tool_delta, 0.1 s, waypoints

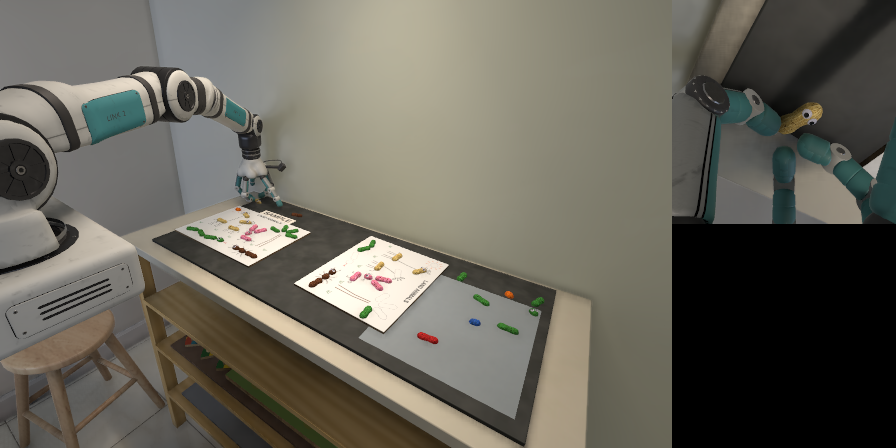R -265 438 1112, 2 100 4, -82 4 -57, 20, tips 0 -18 133, 112 -37 129, 11 15 133, -11 15 133, -113 -36 129. Base. Camera 453, 1 43 90, 100 -3 0

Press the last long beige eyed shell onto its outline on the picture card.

R500501508500500500499t500501500i500500500m500501500r500500500l500500500 B500500500
